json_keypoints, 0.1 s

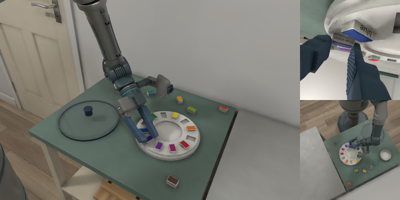R 345 -436 819, -57 -59 -58, 72 -70 1, 28. Base. Camera -150 -476 1336, 79 9 -60, 14 -99 4
{"arm": {"points": [412.3, -364.9, 887.9, 327.2, -419.0, 818.5, 361.8, -452.7, 819.2]}, "base": [0.0, 0.0, 0.000]}

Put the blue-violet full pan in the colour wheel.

{"arm": {"points": [412.6, -365.0, 887.4, 321.9, -413.7, 817.9, 367.6, -458.3, 818.8]}, "base": [0.1, -0.1, 0.000]}
